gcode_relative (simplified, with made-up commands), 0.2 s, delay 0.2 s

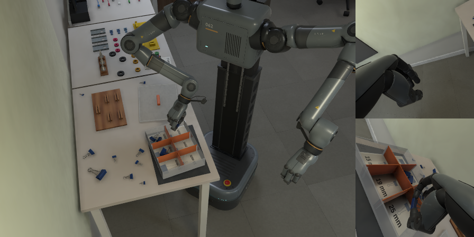R 339 -117 73, 6 -9 -99, 99 -12 7, 11, tips 17 27 108, 25 64 109, 6 45 65, -13 42 58. L 463 470 261, -1 -1 -100, -96 28 1, 15, tips 17 -31 123, 25 -63 125, 6 -63 125, -13 -41 67. Base. Camera 1275 521 1383, -56 -37 -74, -53 85 -3

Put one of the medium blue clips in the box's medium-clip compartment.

T1 G91 G1 X-3.0 Y-5.0 Z-18.7 A-1.4 B0.3 C1.8 S7.4
T2 G91 G1 X0.0 Y0.0 Z0.0 A0.0 B0.0 C0.0 S15.3
